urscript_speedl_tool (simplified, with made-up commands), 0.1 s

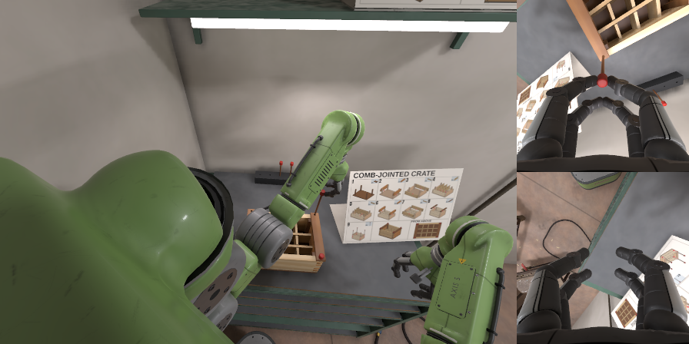R 438 645 192, 0 100 0, -45 0 89, 38, tips 18 -27 147, 18 27 147, -18 26 147, -18 -26 146. L 219 527 441, 9 99 11, -84 1 55, 9, tips 18 11 146, 18 -14 146, -18 -5 145, -18 5 145. Base. Head 50 46. Camera 811, 0 72 70, 100 0 0

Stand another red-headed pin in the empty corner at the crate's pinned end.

right: speedl(in_tool([0.000, 0.000, 0.000, 0.00, 0.00, 0.00]), a=5)
right: rq_move(178)
right: set_thumb([0.000, 0.000, 0.000])
right: set_index([0.000, 0.000, 0.000])
right: set_middle([0.000, 0.000, 0.000])
right: set_ring([0.000, 0.000, 0.000])
left: speedl(in_tool([0.000, 0.000, 0.000, 0.00, 0.00, 0.00]), a=5)
left: rq_move(255)
left: set_thumb([0.000, 0.000, 0.000])
left: set_index([0.000, 0.000, 0.000])
left: set_middle([0.000, 0.000, 0.000])
left: set_ring([0.000, 0.000, 0.000])
set_base([0.000, 0.000, 0.00])
set_head([0.00, 0.00])
